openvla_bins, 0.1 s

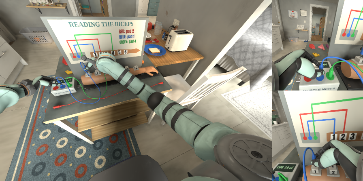R -291 -134 531, -82 40 41, -9 -79 60, 2, tips 12 29 105, 13 50 106, 5 38 52. L -440 -45 514, 56 7 82, 57 70 -44, 2, tips 12 -28 104, 13 -48 106, 6 -38 53. Base. Camera 490, 9 -63 -77

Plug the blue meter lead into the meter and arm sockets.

128 129 129 128 128 128 0 128 128 128 128 128 128 128 128 128 128 129 129 128 128 128 0 128 128 128 128 128 128 128 128 128 128 128 128
